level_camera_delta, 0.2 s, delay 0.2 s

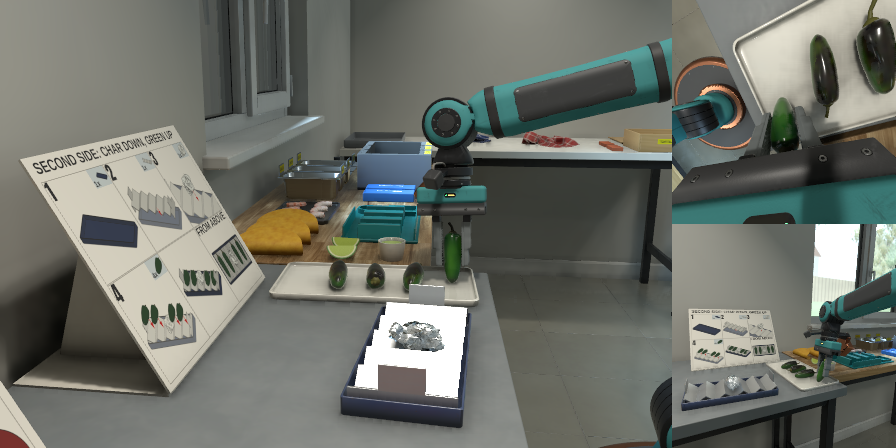R 194 315 1067, 2 98 -18, -96 7 27, 32. Camera 359, 0 23 97, 100 1 0

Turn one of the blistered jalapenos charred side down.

R500518505496498489510
